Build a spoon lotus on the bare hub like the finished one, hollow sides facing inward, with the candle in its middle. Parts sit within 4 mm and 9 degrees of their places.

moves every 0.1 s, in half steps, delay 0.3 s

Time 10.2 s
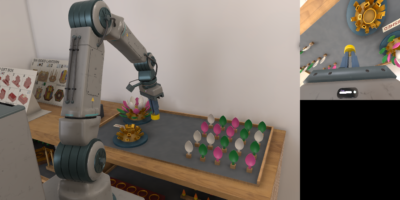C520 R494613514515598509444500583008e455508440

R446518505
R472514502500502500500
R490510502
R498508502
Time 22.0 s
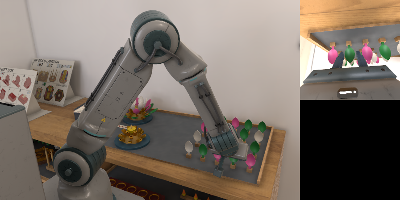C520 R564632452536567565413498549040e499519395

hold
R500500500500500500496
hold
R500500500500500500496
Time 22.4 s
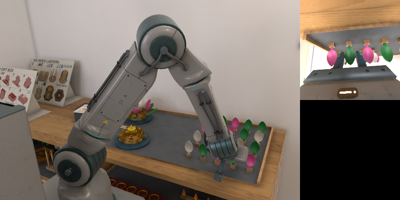C520 R564634453538563568413499549036e501521394

hold
hold
R500500500500500500496
hold
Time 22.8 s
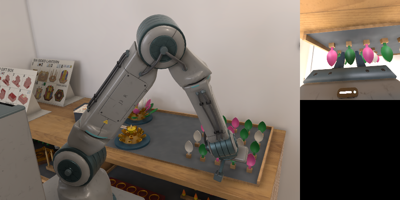C520 R564634453538563568413499549031e501521394

R500500500500500500496
hold
R500498500500500500496
R500482500
R500460500
R500428500500500498496
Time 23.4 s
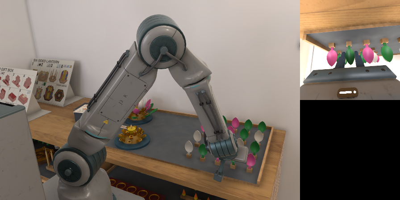C520 R564634453538563568413499549027e501521394

R498410500
R493428504498496500500
R487462505496488503500
R468492511493468504500
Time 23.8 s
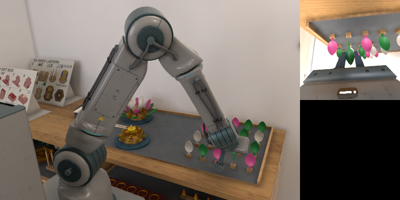C520 R565623453538563568413500550026e495516395

R444506518487448505500
R419514523478430505500
R405518524474416503500
R400518521473410499500
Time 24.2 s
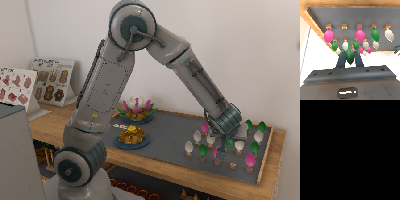C520 R559616455526566570406500535026e487511398

R402518520473408496500
R404516520474408491500
R404516520475408487500
R410514517478408482500
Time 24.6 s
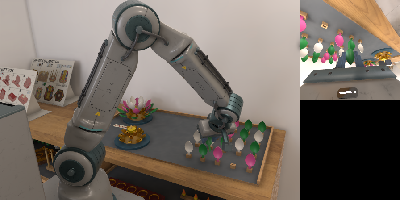C520 R540619460485578560403500475026e488512402

R411514516481408479500
R416514518487408478500
R418514519491408475500
R421514521495410475500
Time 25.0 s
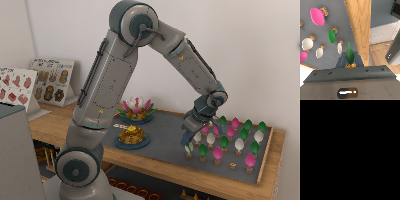C520 R520622464464589527440500420026e487511411

R419514523499410474500
R421512525505410474500
R422512529509408476500
R423512530514408477500
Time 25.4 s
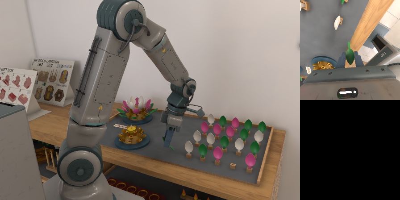C520 R503625468473596499503500400026e479509418

R421512533516410478500
R419510533519410484500
R421510533522412487500
R431510531521424492500
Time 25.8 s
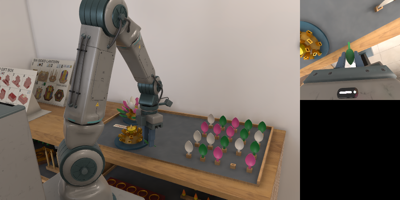C520 R488628473491599494559500419026e469506420

R442510526517440494500e503500495
R464508522510460498500e522504497
R482506514506480501500e523504501
R494504511e520504506
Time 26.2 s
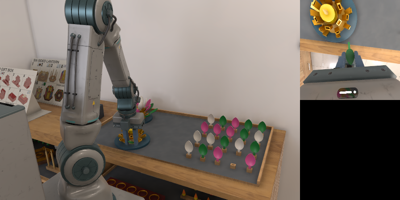C520 R470630480502600509597500475026e460504420

R500504508e518504507
R501504506500500500500e515504503
Re513504501
R500500502
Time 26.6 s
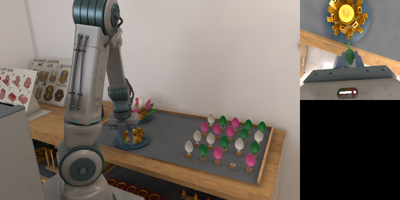C520 R467631483501599513599500489026e464504420

hold
hold
hold
R501502504500504500500e513504501
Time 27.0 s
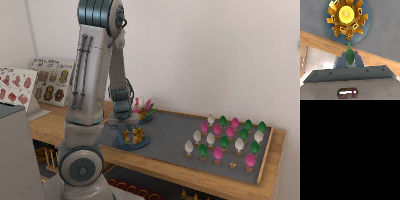C520 R467632484501599513599500489026e467505420

R502502510500506500500e520506506
R502504512e520506510
R500506512500502500500e519506512
R501508514
R501508516
